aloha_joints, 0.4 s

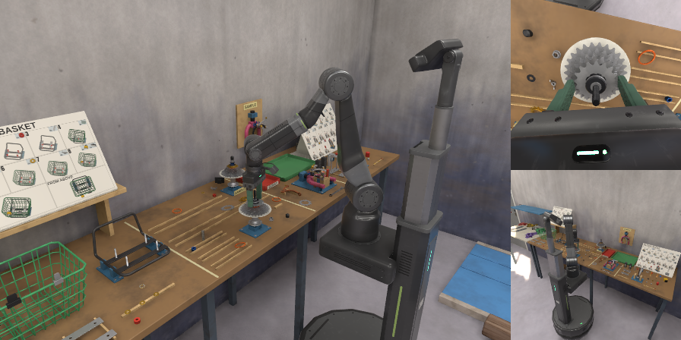R joints -44 25 98 1 58 28, 400 241 137, -1 0 -100, -27 96 1, 70. Torso joints 445. Base. Camera -481 1251 812, 61 -70 -38, -76 -65 -1
[-0.768, 0.432, 1.704, 0.009, 1.007, 0.494, 0.64, 0.445, 0.000, 0.000, 0.000]

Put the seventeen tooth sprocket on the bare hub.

[-0.768, 0.447, 1.713, 0.013, 0.985, 0.492, 0.54, 0.445, 0.000, 0.000, 0.000]
